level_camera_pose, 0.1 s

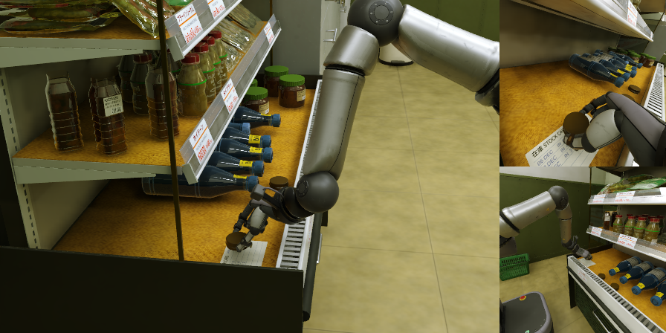R -33 581 927, -60 79 -11, -18 1 98, 24, tips 13 13 105, 13 63 105, 5 38 53, -9 35 48. Camera 1169, -1 43 90, 100 2 0
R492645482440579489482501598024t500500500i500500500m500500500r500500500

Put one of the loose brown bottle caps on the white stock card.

R491646480440579488482501598009t501513498i502487498
